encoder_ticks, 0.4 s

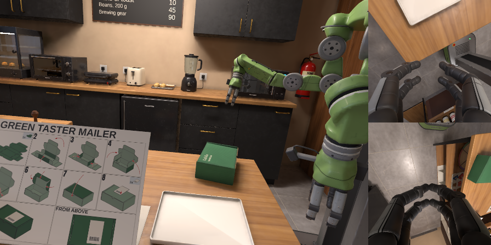R joints 20 -12 86 38 68 -136 -55, 530 -288 1000, 17 24 -96, -4 97 24, 0, tips 18 -7 146, 18 6 146, -18 6 146, -18 -7 146. L joints 60 11 73 14 56 -140 65, 321 591 944, -7 -19 -98, -33 -92 21, 36, tips 18 26 147, 18 -26 147, -18 -26 146, -18 26 147. Torso joints 750. Base. Camera 559 1069 1243, 17 -95 -28, -98 -19 8
2281,1914,3028,2476,2826,501,1421,0,18,-7,146,18,6,146,-18,6,146,-18,-7,146,2727,2174,2873,2205,2690,450,2791,36,18,26,147,18,-26,147,-18,-26,146,-18,26,147,750,0,0,2048

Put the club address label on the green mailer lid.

2280,1916,3028,2474,2826,500,1422,0,18,-5,145,18,2,144,-18,3,144,-18,-4,144,2727,2176,2871,2205,2689,451,2791,37,18,26,147,18,-26,147,-18,-27,146,-18,27,147,750,20,-124,2092
